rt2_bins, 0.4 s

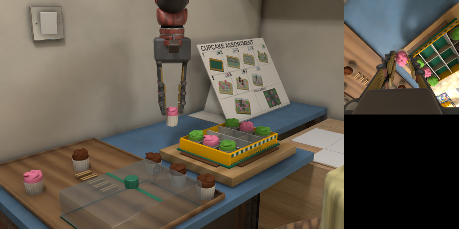R 477 -657 138, 0 0 -100, -89 -46 0, 32. Camera 125 243 393, 35 -89 -28, -93 -36 0

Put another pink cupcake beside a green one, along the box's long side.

0 68 86 128 128 128 128 198
